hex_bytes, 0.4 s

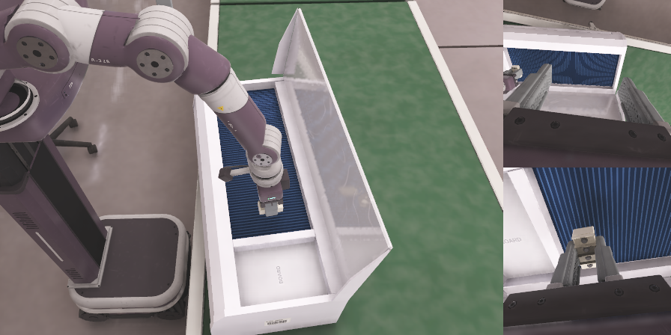R 35 816 508, 8 100 2, -16 -1 99, 25. L -176 478 794, 0 100 0, -2 0 100, 94. Camera 1027, -1 80 60, 100 1 0

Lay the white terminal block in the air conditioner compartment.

7F83617D57F87EA817FFB8007FB800800800800000
